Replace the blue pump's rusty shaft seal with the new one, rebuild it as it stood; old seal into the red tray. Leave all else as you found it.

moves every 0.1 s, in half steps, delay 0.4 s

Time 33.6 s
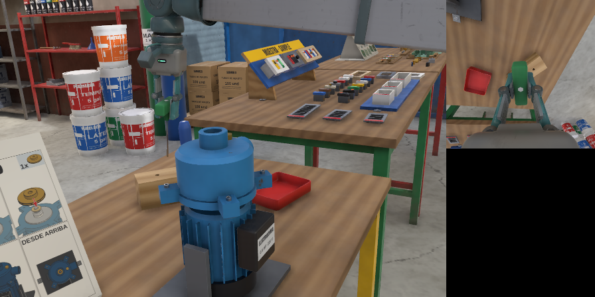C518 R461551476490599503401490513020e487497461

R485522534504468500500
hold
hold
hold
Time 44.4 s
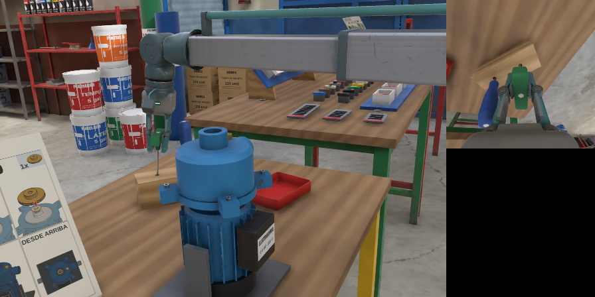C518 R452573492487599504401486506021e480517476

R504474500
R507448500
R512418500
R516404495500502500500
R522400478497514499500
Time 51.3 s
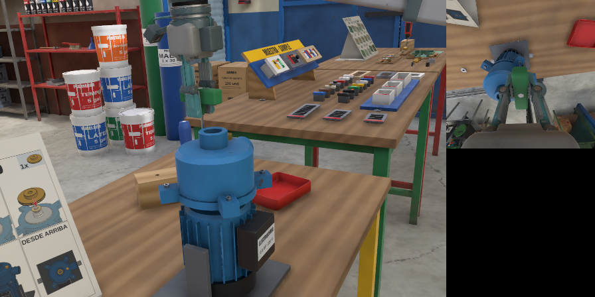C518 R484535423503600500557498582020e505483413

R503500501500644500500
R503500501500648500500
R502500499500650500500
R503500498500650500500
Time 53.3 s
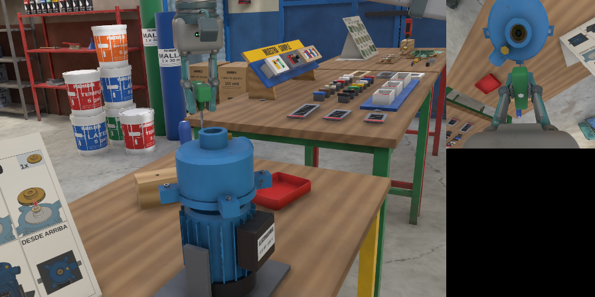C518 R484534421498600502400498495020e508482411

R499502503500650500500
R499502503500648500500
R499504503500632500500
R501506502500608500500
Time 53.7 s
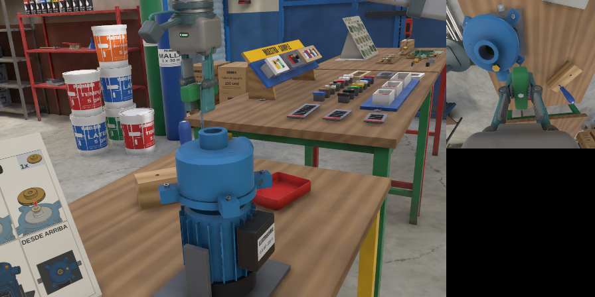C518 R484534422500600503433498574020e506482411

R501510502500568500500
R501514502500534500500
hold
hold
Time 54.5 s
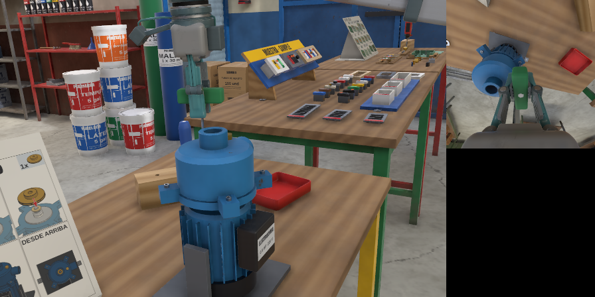C518 R484536422502600501521499598020e505484412

R499504498500390500500
R501504497500368500500
R501504497500356500500
R501504497501350502500
R501504497500348500500
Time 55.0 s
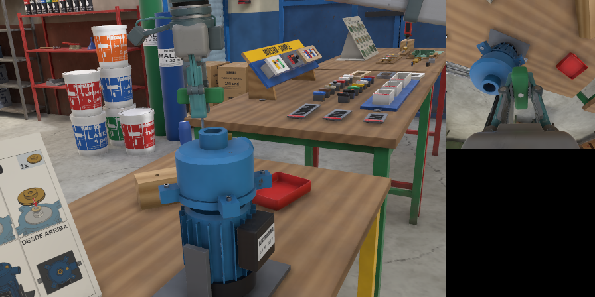C518 R484536422502600502497498600020e505484412

R502504499500346500500
R502504499500346500500
R503504501500348500500
R503504501500348500500
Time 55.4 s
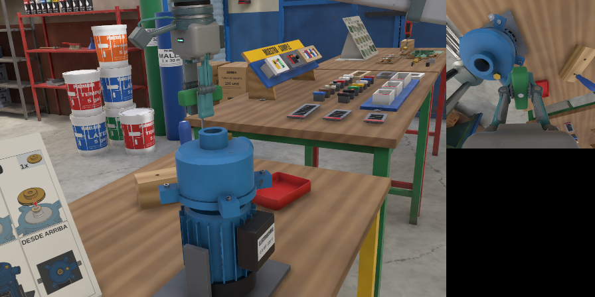C518 R484536422500600503425498566020e507484411

R503504501500348500500
R503504501500346500500
R501504502500346500500
R502504503500346500500
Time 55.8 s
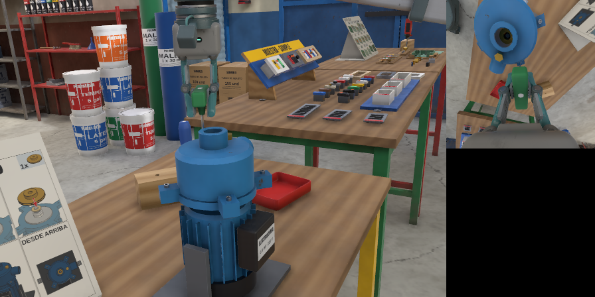C518 R485536421498600502401498483020e508484411

R500504504500348500500
R500504504500348500500
R499504503500348500500
R499504503500346500500
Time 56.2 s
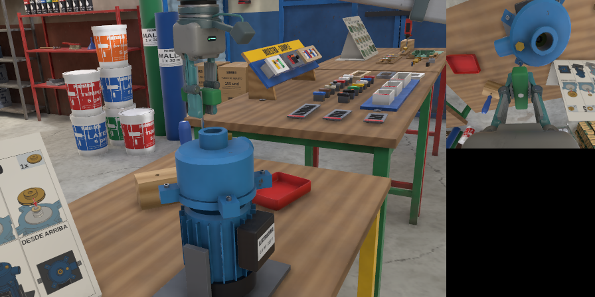C518 R485536422498600500451498413020e509484413

R498504504500346500500
R497504502500348500500
R497504502500348500500
R496504500500348500500
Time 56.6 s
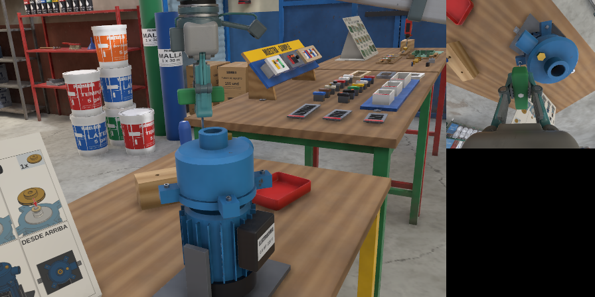C518 R485536422499600497535498407020e508484414

R496504500500346500500
R497504499500346500500
R497504499501350502500
R497504499500362500500
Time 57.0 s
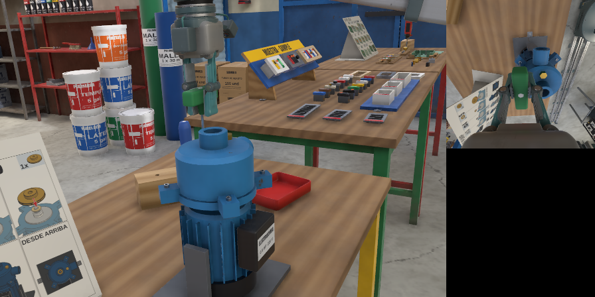C518 R485535423501600497595498468020e506484415

R497502499500382500500
R497494499500420500500
R500486500500464500500
R501484502500522500500
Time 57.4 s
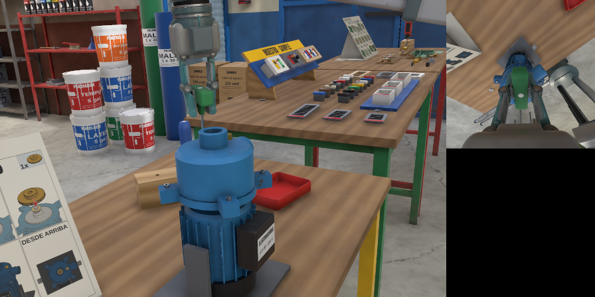C518 R484535423503600499585498552020e505484413

R501488502501574502500
R501496502500614500500
R503498501500634500500
R504498500500644500500
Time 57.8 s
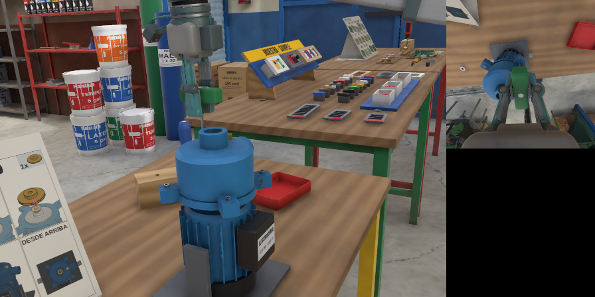C518 R484534422503600500557498582020e505482413

R504500500500648500500
R504500500500650500500
R502500499500650500500
R502500499500650500500
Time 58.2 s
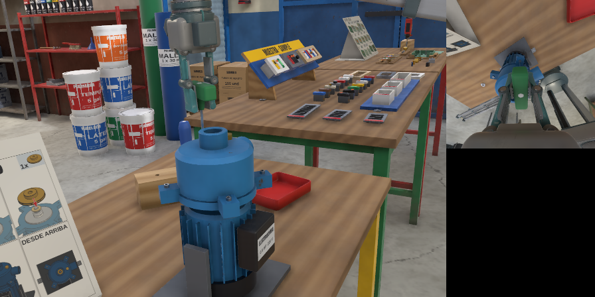C518 R484533423502600499595498531020e506482414

R501500497500650500500
R502500496500650500500
R501498495500650500500
R500498496500650500500
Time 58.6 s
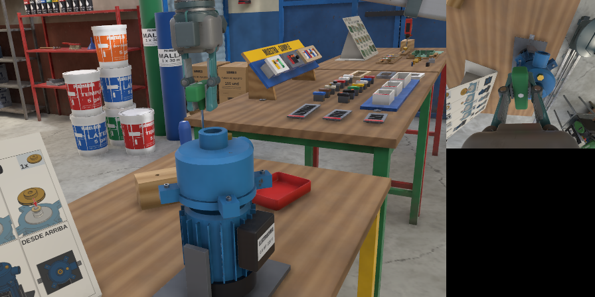C518 R485533423500600498585498447020e507482414

R500500496500652500500
R499500498500652500500
R499500498500650500500
R497500499500650500500
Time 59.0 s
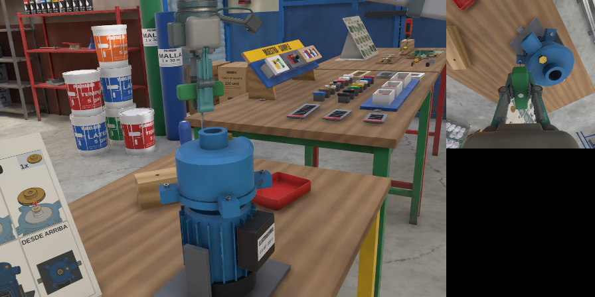C518 R485533422498600498513498401020e509482413

R497500499500650500500
R497500499500650500500
R497500499501650502500
R497500499501652502500
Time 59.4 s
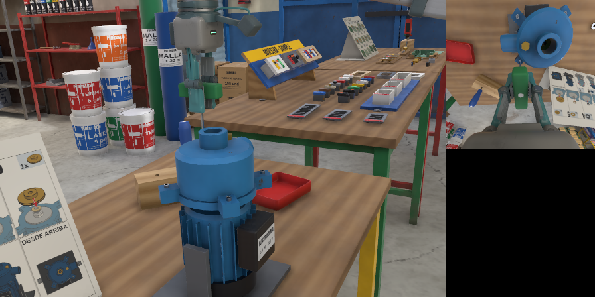C518 R485533422498600500432499427020e509482412

R496500500501652502500
R497498502500652500500
R497500502500650500500
R499500503500650500500
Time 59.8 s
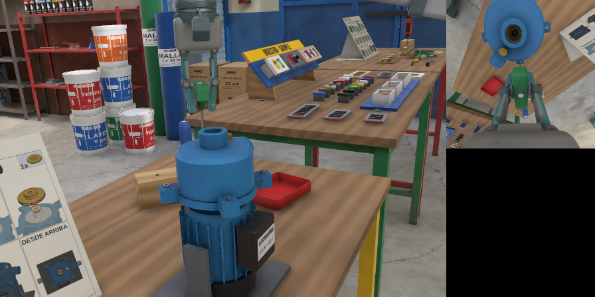C518 R484533421499600502400498506020e508482411

R499504503500646500500
R499504503500630500500
R499506503500608500500
R501510502500570500500
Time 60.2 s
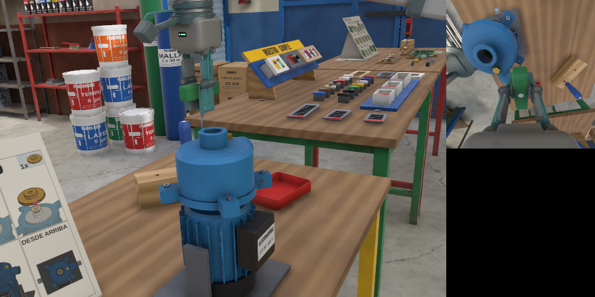C518 R484533422501600503442498582020e506482411

R501512502
R500510500
hold
R500504500
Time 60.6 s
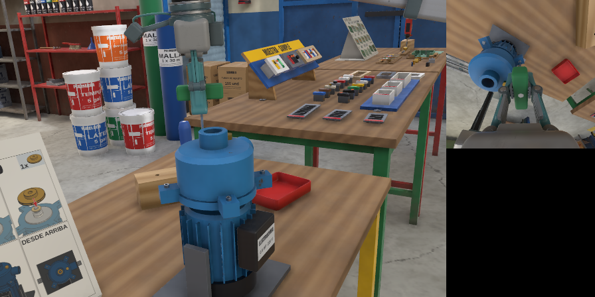C518 R484534422502600502511498599020e505483412

hold
hold
R500504500500466500500
R499504498500428500500
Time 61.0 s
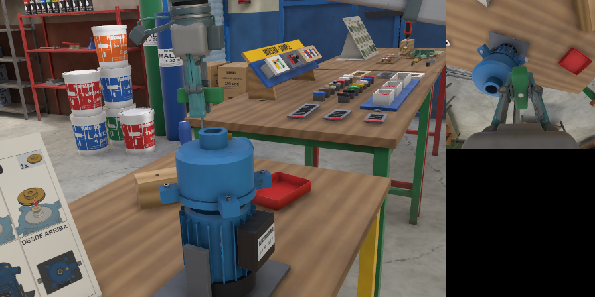C518 R484535422503600501521498598020e505484412

R499504498500390500500
R501504497500368500500
R501504497500356500500
R501504497500350500500
R501504497500348500500
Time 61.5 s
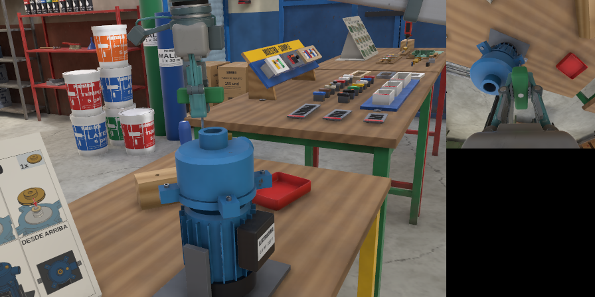C518 R484535422502600502497498600020e505484412

R502504499500346500500
R502504499500346500500
R503504501500348500500
R503504501500348500500
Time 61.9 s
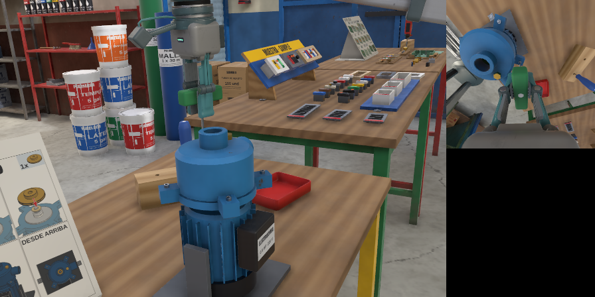C518 R484535422500600503425498566020e507484411

R503504501500348500500
R503504501500346500500
R502504503500346500500
R502504503500346500500
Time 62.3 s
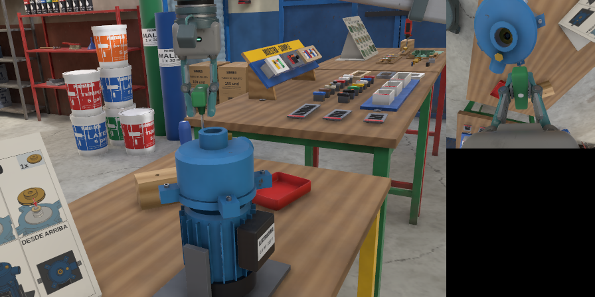C518 R485535421498600502401498483020e508484411

R500504504500348500500
R499504503500348500500
R499504503500348500500
R499504503500346500500
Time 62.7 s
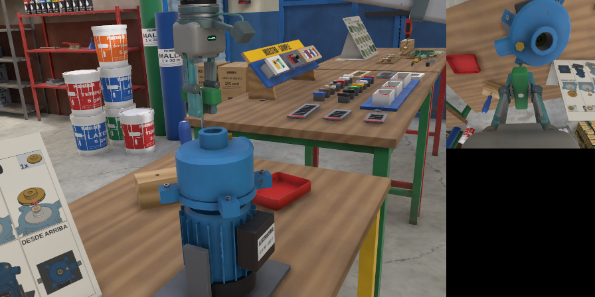C518 R485535422497600499451498413020e509484413

R498504504500346500500
R497504502500346500500
R497504502500348500500
R496504500500348500500
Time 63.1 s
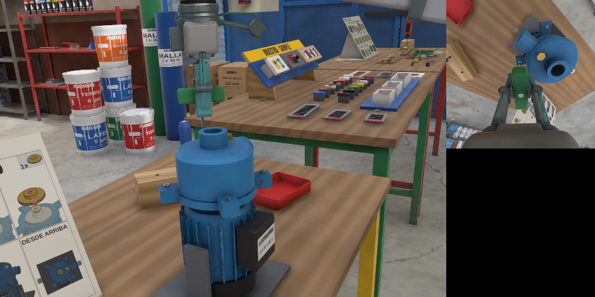C518 R485535422499600497535498406020e508483414

R496504500501348502500
R497504499501346502500
R497504499501350502500
R497504499500362500500
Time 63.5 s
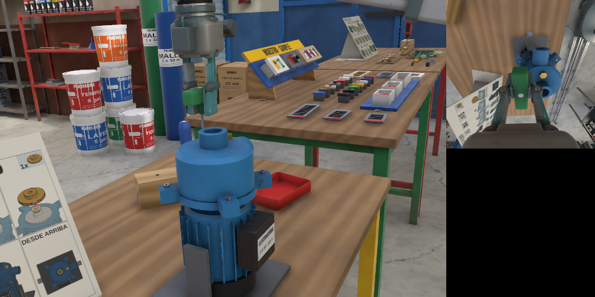C518 R485535423501600497595498468020e506483415

R497502499500382500500
R497494499500420500500
R498486501500464500500
R500484500500522500500
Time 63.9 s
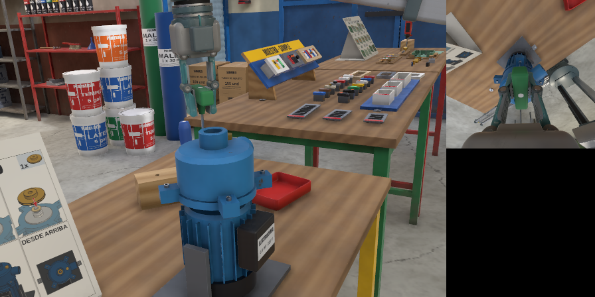C518 R484535423502600499585498552020e505483413

R501488502500574500500
R503496501500614500500
R504498502500634500500
R504500500500644500500
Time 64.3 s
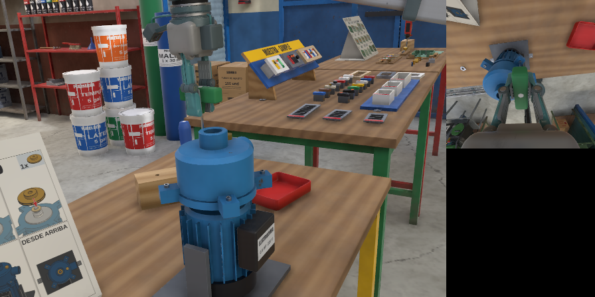C518 R484534423503600500557498582020e505482413

R504500500500648500500
R502500499500650500500
R502500499500650500500
R503498498500650500500
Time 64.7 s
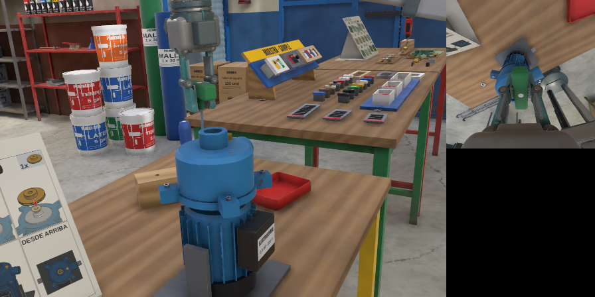C518 R484533423502600499595498531020e506481414

R503500498500650500500
R502500496500650500500
R500500496500650500500
R500500496500650500500
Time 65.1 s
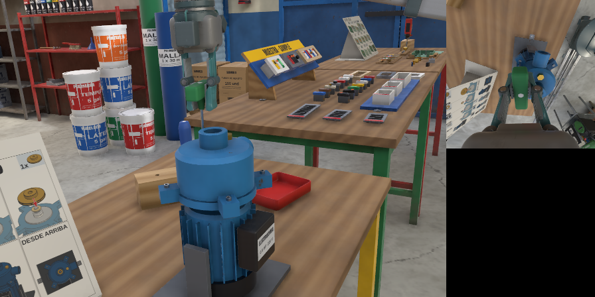C518 R485533423500600497585498447020e507482414

R498498497500652500500
R499500498498652501500
R499500498498650501500
R499500498500650500500
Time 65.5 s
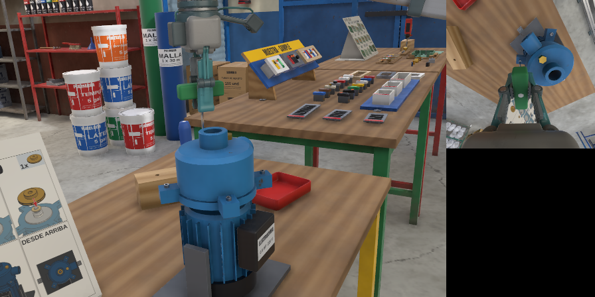C518 R485533422498600498513499401020e509482413

R496500498500650500500
R496500498500650500500
R497500499500650500500
R498498501500652500500
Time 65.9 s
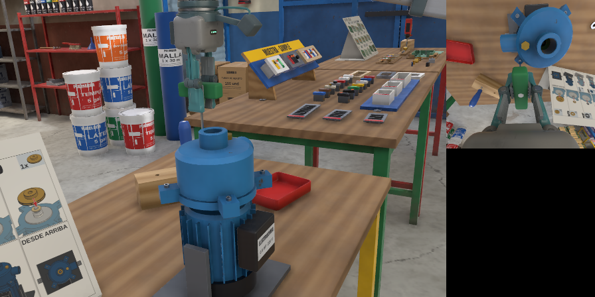C518 R485533422497600500432498427020e509482412

R497498502500652500500
R497500502500650500500
R497500502500650500500
R499502503500650500500
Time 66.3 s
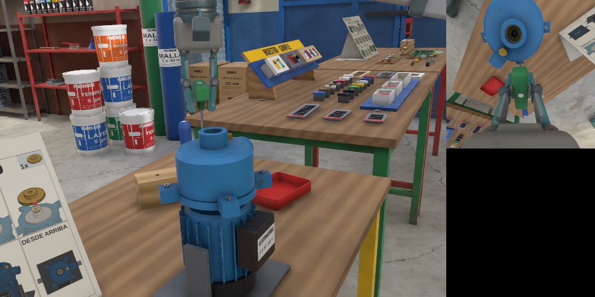C518 R484533421498600502400498506020e508482411

R499502503500648500500
R499504503500632500500
R499506503500608500500
R501510502500568500500
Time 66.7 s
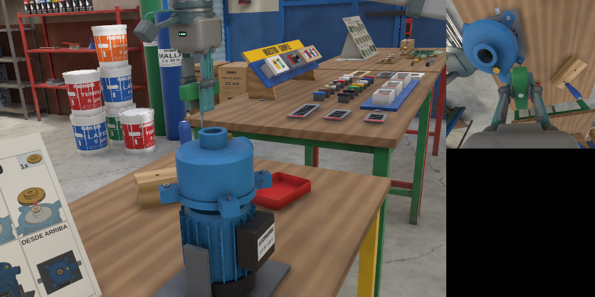C518 R484533422501600503442498581020e506482411

R501514502500534500500
hold
hold
hold
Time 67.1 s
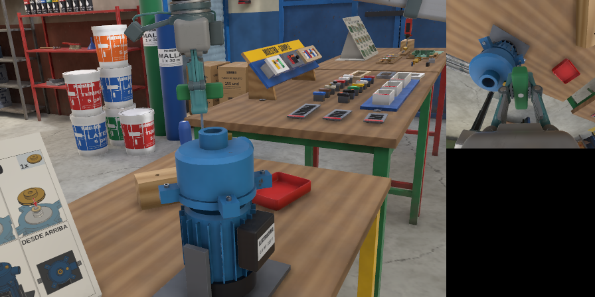C518 R484534422502600501511498599020e505483412

hold
R500504500500466500500
R499504498500428500500
R499504498500390500500
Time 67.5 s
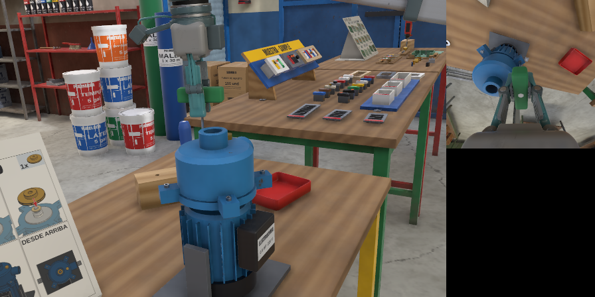C518 R484535422502600501521499598020e505483412

R501504497501368502500
R501504497501356502500
R501504497500350500500
R501504497500348500500
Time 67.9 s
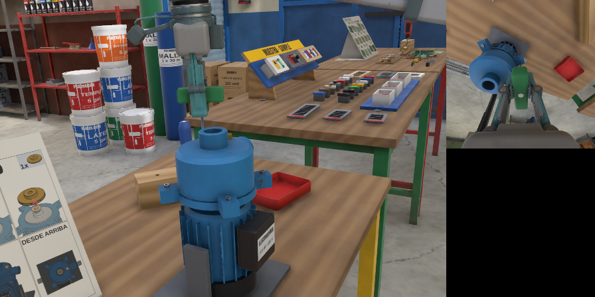C518 R484535422502600502488499599020e505483412

R502504499500346500500
R502504499500346500500
R502504499500346500500
R503504501500348500500
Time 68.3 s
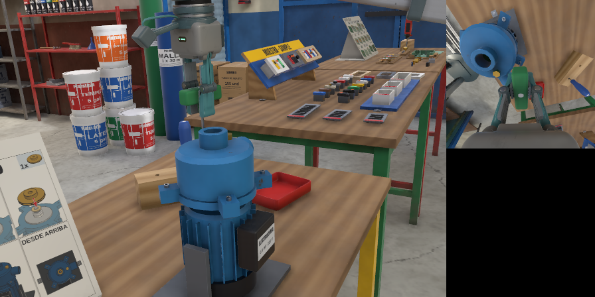C518 R484535422500600502418498557020e507483411

R503504501500348500500
R503504501500348500500
R501504502500346500500
R502504503500346500500
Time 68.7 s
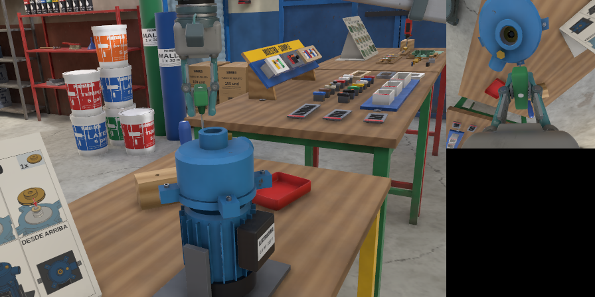C518 R485535421498600501404498472020e508483411

R502504503500346500500
R500504504500348500500
R499504503500348500500
R499504503500348500500
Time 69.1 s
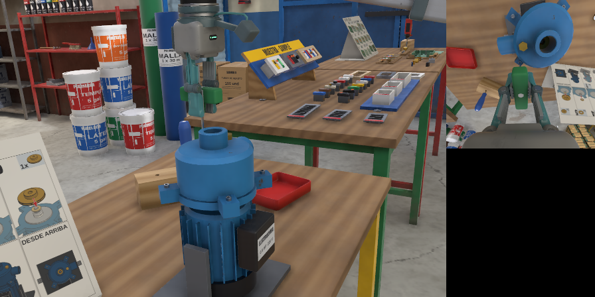C518 R485535422498600499460498408020e509483413

R498504504500346500500
R497504502500346500500
R497504502502348499500
R496504500502348499500
